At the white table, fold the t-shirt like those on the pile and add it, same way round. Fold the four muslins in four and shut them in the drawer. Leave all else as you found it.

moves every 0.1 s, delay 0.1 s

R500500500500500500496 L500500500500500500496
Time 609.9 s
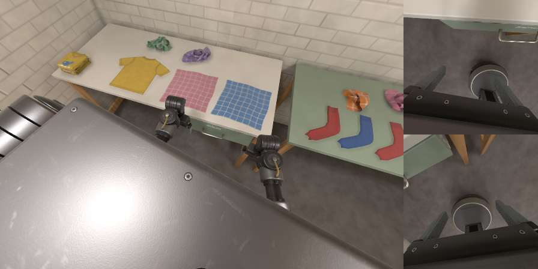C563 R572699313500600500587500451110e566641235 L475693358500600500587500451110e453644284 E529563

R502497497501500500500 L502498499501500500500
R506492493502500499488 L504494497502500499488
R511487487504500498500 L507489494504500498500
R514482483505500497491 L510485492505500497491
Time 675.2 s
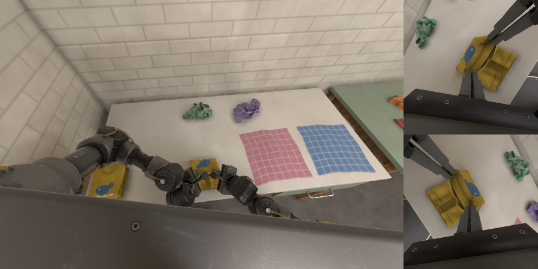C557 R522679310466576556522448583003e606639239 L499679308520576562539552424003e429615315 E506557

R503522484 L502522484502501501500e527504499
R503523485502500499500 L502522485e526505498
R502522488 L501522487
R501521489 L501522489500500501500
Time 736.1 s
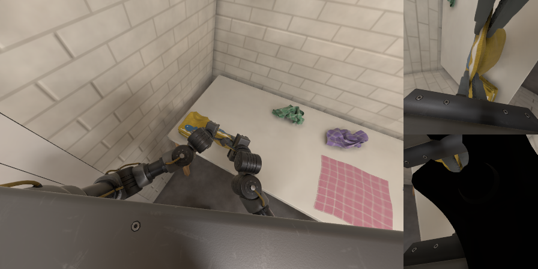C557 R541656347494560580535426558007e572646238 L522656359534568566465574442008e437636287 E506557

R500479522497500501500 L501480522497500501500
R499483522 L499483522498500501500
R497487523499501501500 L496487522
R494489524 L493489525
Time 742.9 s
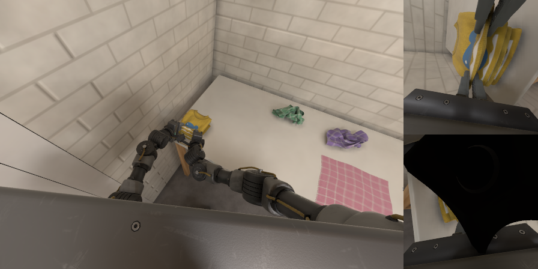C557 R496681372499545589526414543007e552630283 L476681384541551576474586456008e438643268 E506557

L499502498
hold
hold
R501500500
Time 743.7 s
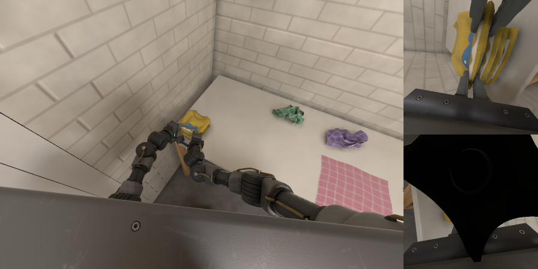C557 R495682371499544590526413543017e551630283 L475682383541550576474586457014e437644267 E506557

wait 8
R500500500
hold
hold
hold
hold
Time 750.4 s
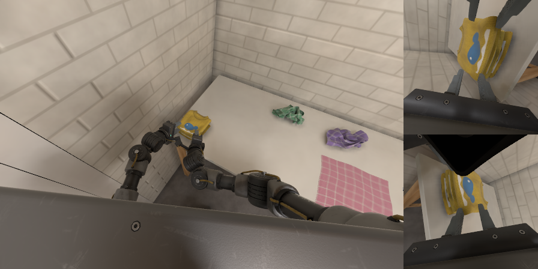C557 R496675363499544590526413543034e556632281 L472674376541550576474586457034e435645260 E506557

R504496492 L498496494
R507494488 L499493492
R510491482 L498490488
R513489477 L497489485
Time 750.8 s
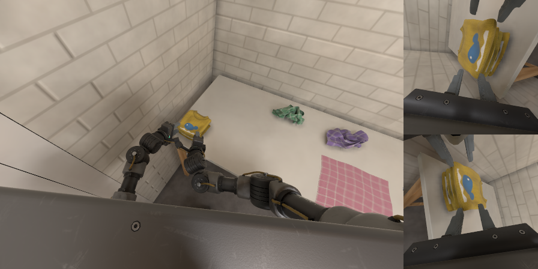C557 R498673360499544590526413543034e559633281 L472672374541550576474586457034e434645257 E506557

R515489475 L497488484
R515488473e511509484 L497487483
R515488473e509514474 L497486482
R515488473e507516467 L497486482
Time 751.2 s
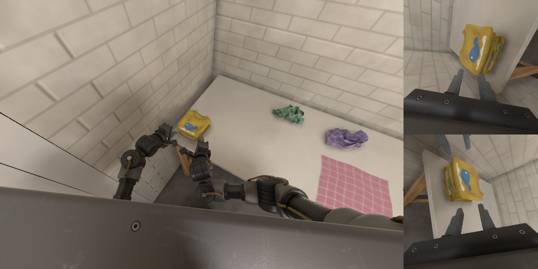C557 R504668348499545590526414543034e566637274 L470667366541551576474586457034e431646250 E506557

R515488475e506516462 L497487484
R513489478e503514462 L497489486
R511492483e502510467 L498491489
R507495489e500507476 L498494493
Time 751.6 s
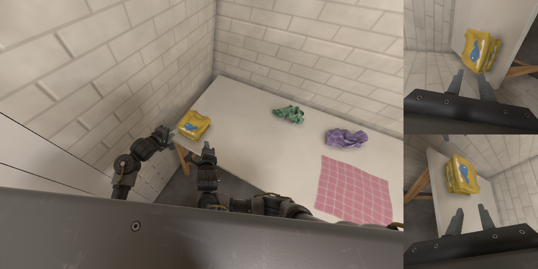C557 R510663338499545590526414543034e568642260 L469661360541550576474586457034e429645245 E506557

R504497495 L499497497
hold
R500500501
hold
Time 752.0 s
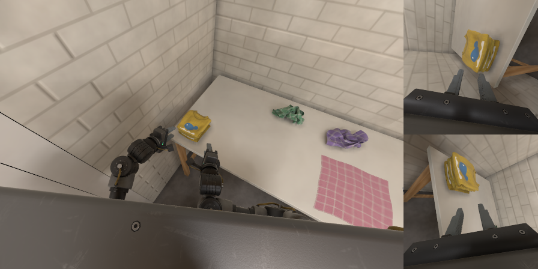C557 R511662336499544590526413543034e568643257 L468660359541550576474586457034e429645245 E506557

hold
hold
hold
R499500501499500502500
R498501502497501506500e500501497
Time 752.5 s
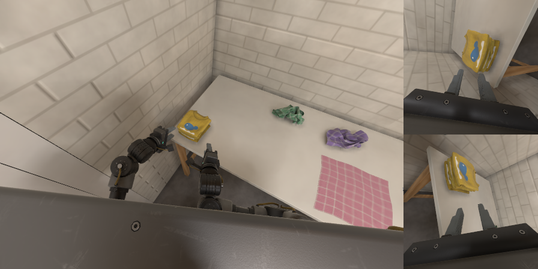C557 R511662336499544590526413543034e568643257 L468660359541550576474586457034e429645245 E506557

R496501503495502510500e499501493
R495501504493503515500e500502491
R495500505492504519500e501502489
R498499506490505522500e502503487
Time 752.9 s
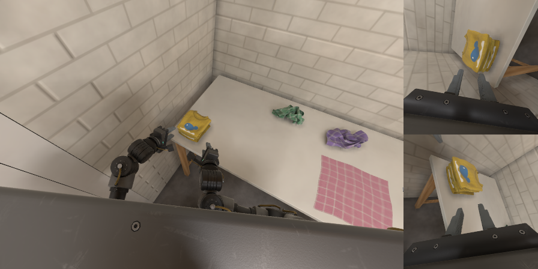C557 R510663338494551586542423548034e568644255 L468660359541550576474586457034e429645245 E506557

R501498507488506524500e502503485
R507497506487508525500e503504483
R514496505487510525500e504503481
R522495503487512524500e505503479
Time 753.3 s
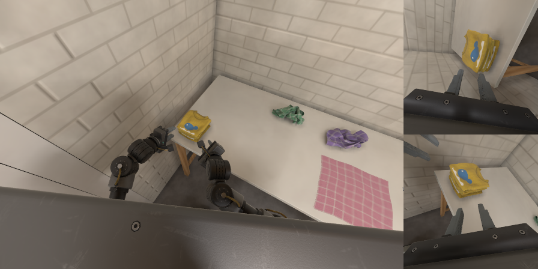C557 R512662341482562576572456553034e568645247 L468660359541550576474586457034e429645245 E506557

R530495500486513522500e505503477
R538497496486515520500e505502476
R546499492486517516500e506502476
R552501487487518512500e505501476
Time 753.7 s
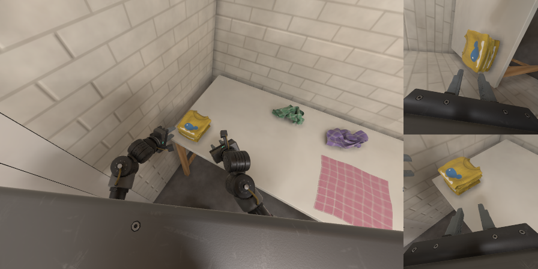C557 R527660339478571567591489541034e570646237 L468660359541550576474586457034e429645245 E506557

R555503482488518509500e505501476
R557504478488519506500e506500477
R557505476489519503500e506499480
R553504475491518500500e506498482
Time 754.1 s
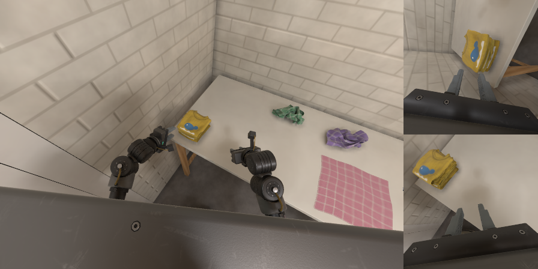C557 R551662331488580559599503515034e572646227 L468660359541550576474586457034e429645245 E506557

R548504475492516499500e507499484
R543504476493514498500e507499487
R533503481494511498500e504499490
R523501486496508498500e505498494
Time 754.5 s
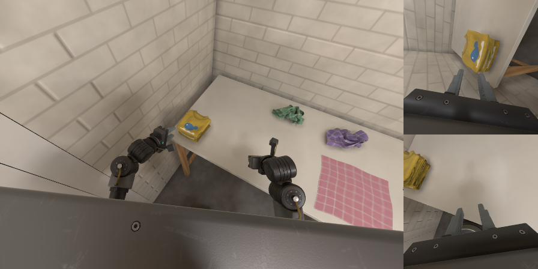C557 R568663321501586551600502495034e573645221 L468660359541550576474586457034e429645245 E506557

R512500493498505498500e503499497
R505500497e502500499
R501500500e501500500
hold
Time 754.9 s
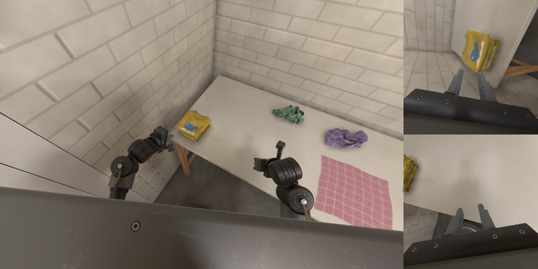C557 R572663319505587550599500490034e574645221 L468660359541550576474586457034e429645245 E506557

hold
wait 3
L500500500499498499500
L498501498497496497500
L496502496493492494500e503501497
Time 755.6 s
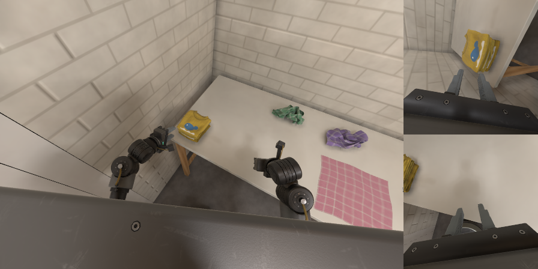C557 R572664319505587550600500490034e574645221 L468661359540551576476586455034e429645244 E506557

L494503494489487491500e502501497
L493503492486483487500e502501495
L491503489484478484500e502500494
L490504486482474482500e503500493
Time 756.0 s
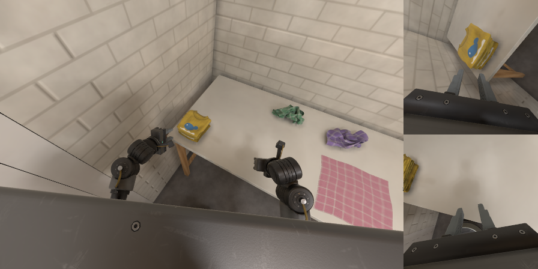C557 R572663319505587550600500490034e574645221 L465662356533558575499579439034e430646243 E506557

L489504484482471480500e504500493
L488503482481469479500e504500492
L488503479481467478500e504499492
L488502477482465479500e503499492
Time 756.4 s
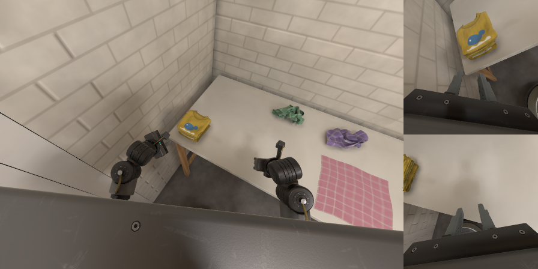C557 R572663319505587550600500490034e574645221 L461663349521569569548554431034e432646240 E506557

L490501476483465480500e503500492
L491501476485466481500e503500493
L492501477486468483500
L494500478488472486500
